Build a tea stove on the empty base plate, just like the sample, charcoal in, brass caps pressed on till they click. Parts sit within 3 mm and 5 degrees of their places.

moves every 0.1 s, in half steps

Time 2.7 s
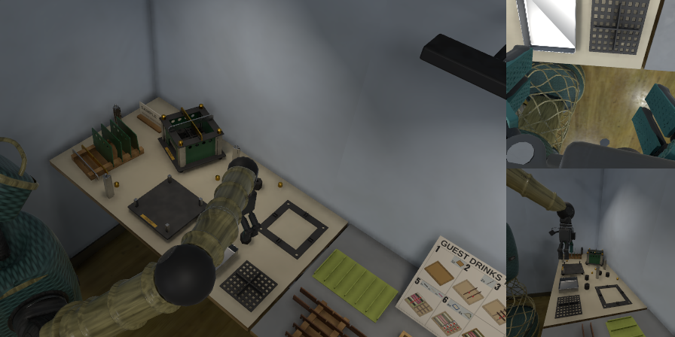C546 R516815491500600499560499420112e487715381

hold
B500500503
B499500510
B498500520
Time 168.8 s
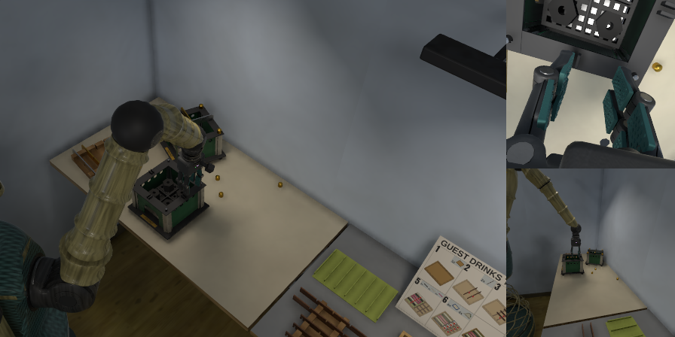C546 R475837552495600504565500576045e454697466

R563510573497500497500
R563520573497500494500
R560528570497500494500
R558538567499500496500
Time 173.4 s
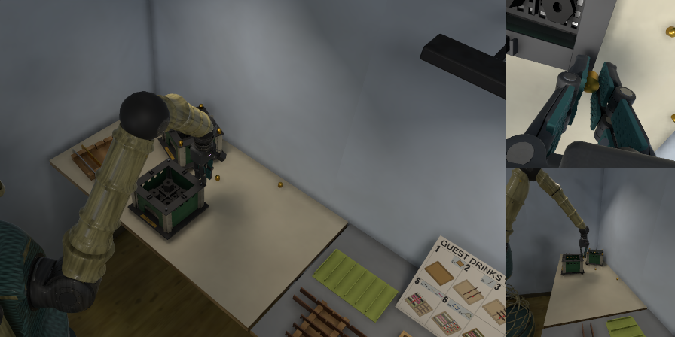C546 R483841564501600501565499576014e454703480

R490504490
hold
hold
hold
hold
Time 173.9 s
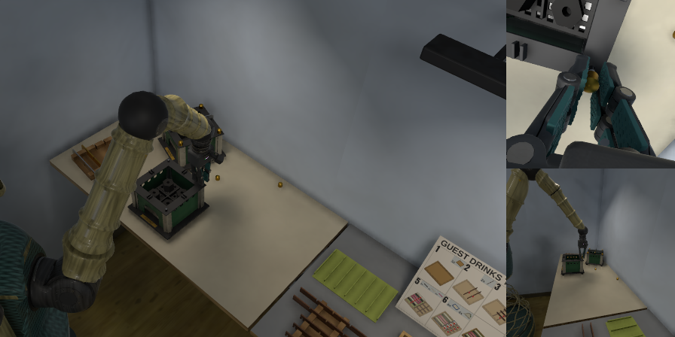C546 R482842563501600500565499576014e454702479

R500500500
hold
hold
R500500500
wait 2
R499504501
R499510501
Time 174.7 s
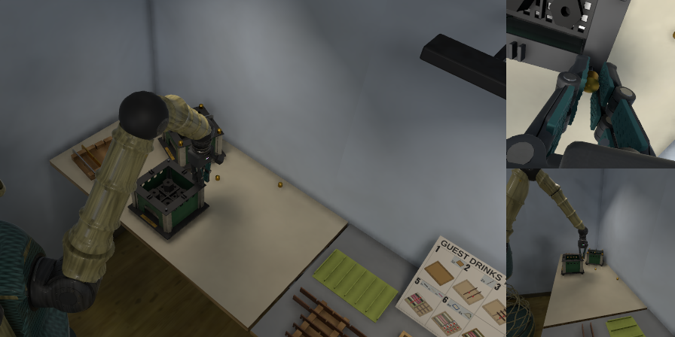C546 R482843563501600500565499576014e454703480

R499512501
R500510500
R499510499
R499510499
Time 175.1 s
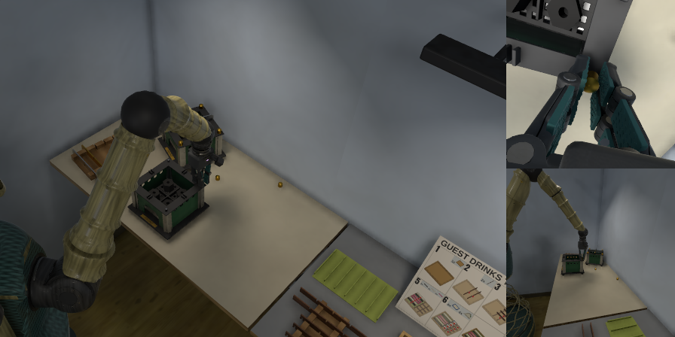C546 R482846563501600500565499576014e455704482

R499512499
R500514500497500500500
R500514500
R500516500
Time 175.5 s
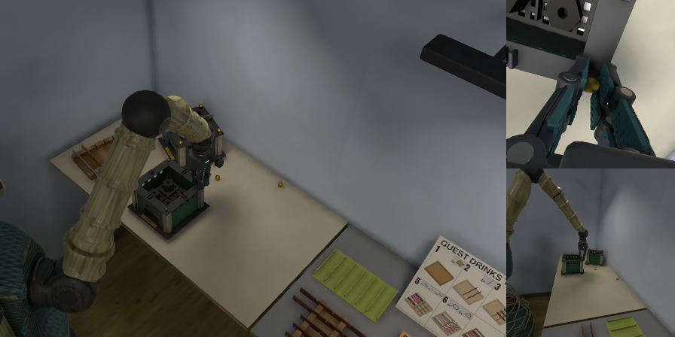C546 R482847563501600499565500576014e455705484

R500518500
R500520500
hold
R500518500
R500506500
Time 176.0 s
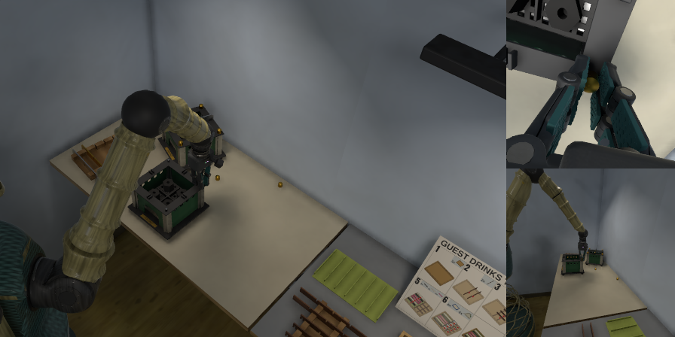C546 R482848563501600499565500576014e455705484

R500496500
R500494500
R499492499
hold
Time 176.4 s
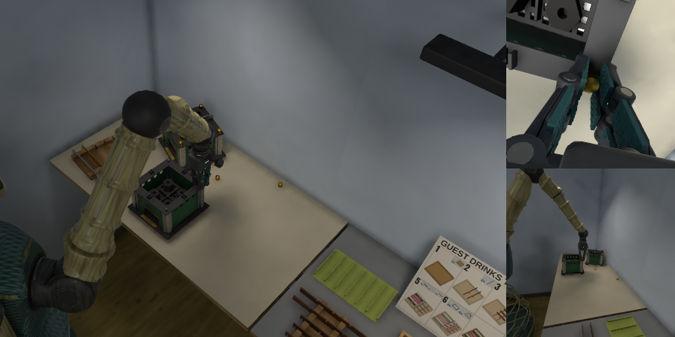C546 R482848563501600499565500576014e455705483

hold
hold
R500496500
R500498500
R499502499
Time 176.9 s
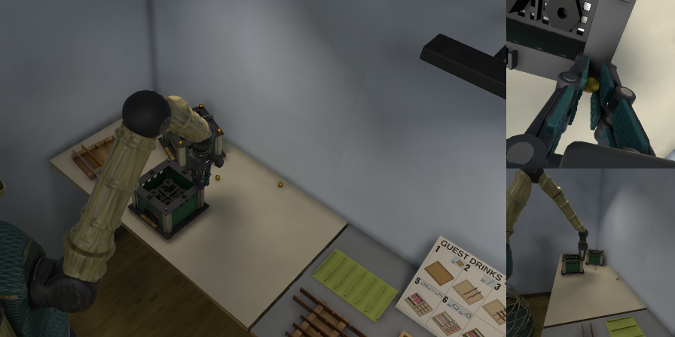C546 R482848563501600499565500576014e455705483

R499502499501500499518
hold
hold
hold
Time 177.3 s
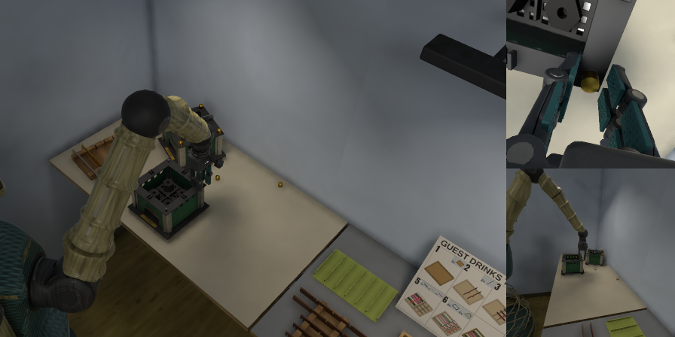C546 R482848563501600499565500576032e455704484

R500486500
R499462501
R502448513500500500513
R510446535
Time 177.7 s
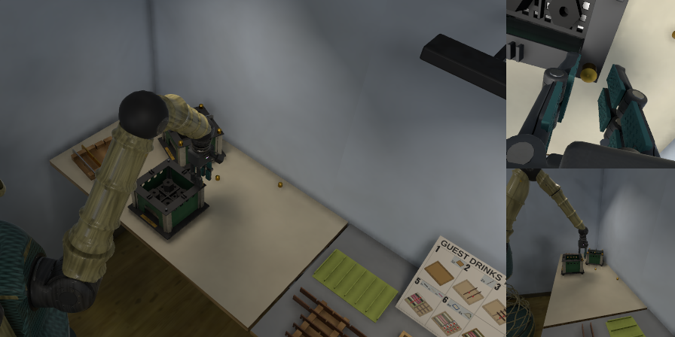C546 R482841564501600500565499576037e454702480

R521474559
R527522576
R529554582
R531562583
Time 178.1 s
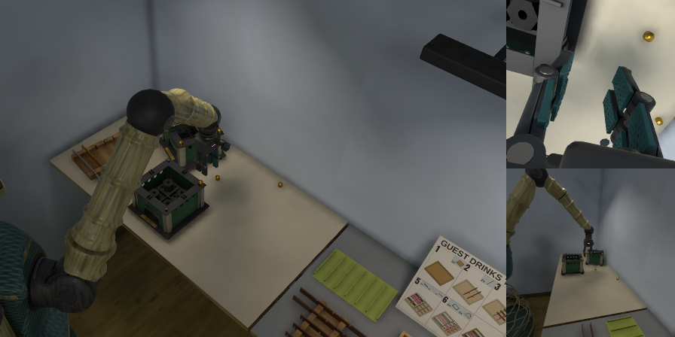C546 R488843579501600499565500576045e457710491

R530558582
R528558583
R525564577
R524576565
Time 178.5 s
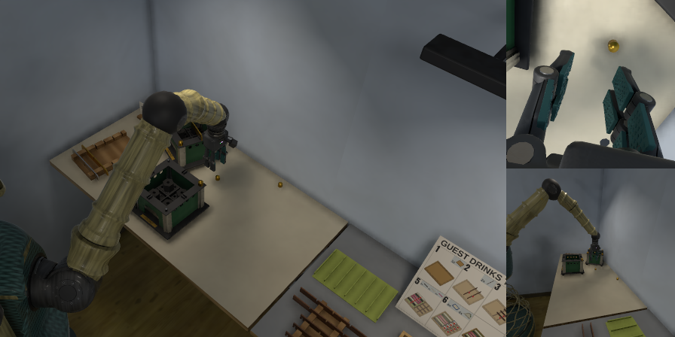C546 R494856598501600498565501576045e463724509

R518574545e514560555
R506562523e508542538
R499540507e506524520
R500516500e503508506
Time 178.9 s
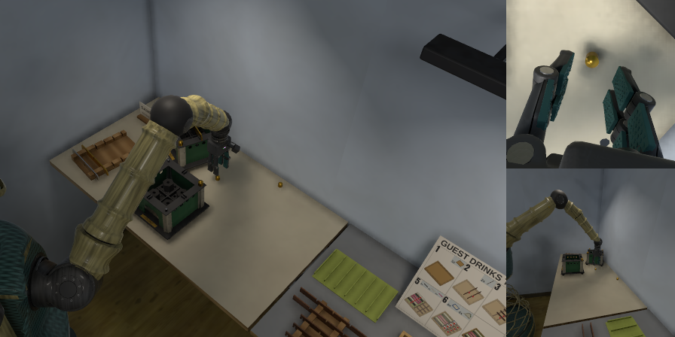C546 R496870604501600499565501576045e465735518

hold
hold
hold
R497534500501500501500
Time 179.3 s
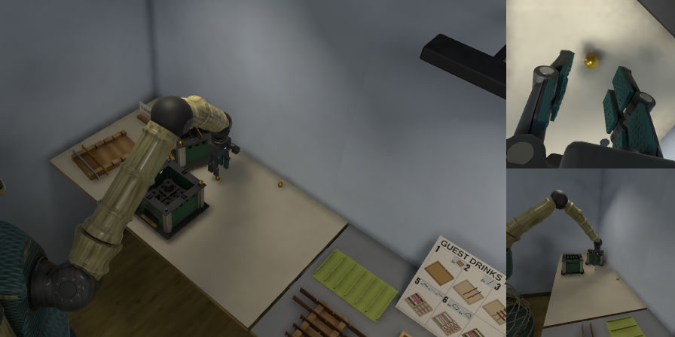C546 R496870604501600499565500576045e465735518

R497566500
R499568501
R500546503
R499520499501500499500
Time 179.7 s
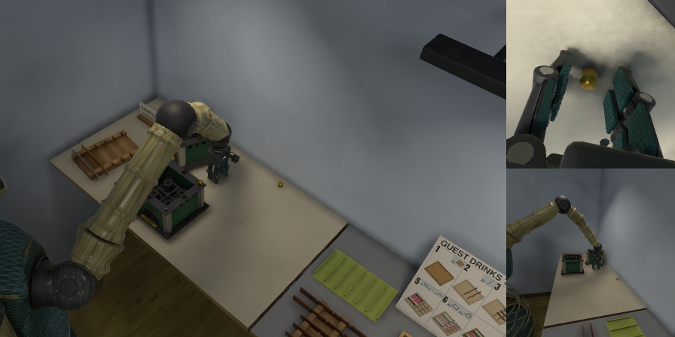C546 R496883605500600499564500576045e467742523

hold
hold
R499500499500500500460
R499498499500500500460
